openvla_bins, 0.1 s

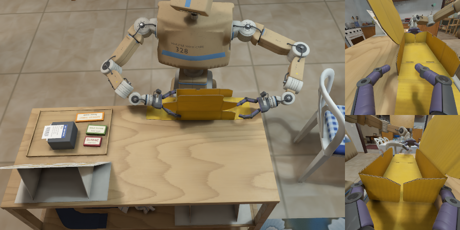R 36 -59 1623, 98 11 17, 1 81 -59, 126, tips 0 -83 140, 0 80 141. L 345 -26 1563, -96 24 17, -8 -78 62, 55, tips 0 36 146, 0 -36 147. Base. Camera 2163, -4 -59 -81

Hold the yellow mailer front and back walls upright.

128 128 128 128 128 128 255 128 128 128 128 128 128 128 128 128 128 128 128 111 128 128 128 128 128 128 128 128 128
